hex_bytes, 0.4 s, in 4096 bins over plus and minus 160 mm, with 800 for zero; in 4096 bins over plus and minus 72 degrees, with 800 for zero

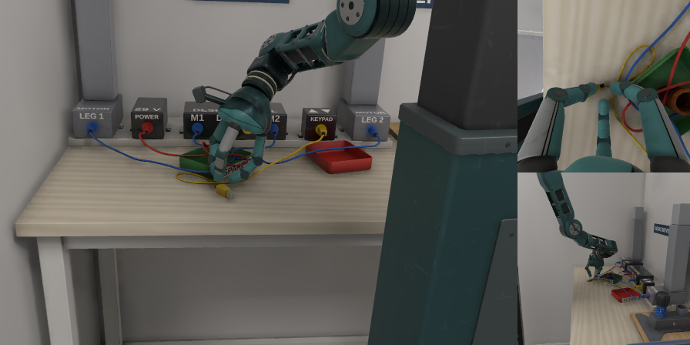R -49 373 906, -33 93 -14, 29 24 93, 23, tips 0 -20 152, 17 10 153, -17 10 153. Base. Camera 1189, 2 38 93, 100 -4 0

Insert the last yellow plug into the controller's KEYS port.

8057F38B07E17F27FAD72800800800800800800800800800800800800
